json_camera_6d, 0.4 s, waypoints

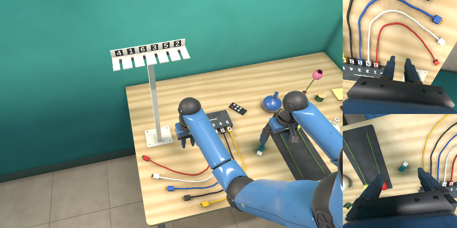R 412 98 996, 3 61 79, -98 19 -11, 94. L 67 119 1027, 2 62 78, -98 19 -12, 28. Base. Camera 1739, -3 -61 -79
{"right": {"position": [0.412, 0.098, 0.996], "rotation": [0.220, 0.765, -0.605, -0.975, 0.191, -0.113], "gripper": 0.094}, "left": {"position": [0.067, 0.119, 1.027], "rotation": [0.221, 0.760, -0.612, -0.975, 0.188, -0.119], "gripper": 0.028}, "base": [0.000, 0.000, 0.000]}

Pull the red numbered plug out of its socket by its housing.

{"right": {"position": [0.412, 0.098, 0.996], "rotation": [0.220, 0.765, -0.605, -0.975, 0.190, -0.114], "gripper": 0.094}, "left": {"position": [0.142, 0.085, 1.128], "rotation": [0.221, 0.763, -0.608, -0.975, 0.190, -0.116], "gripper": 0.024}, "base": [0.000, 0.000, 0.000]}
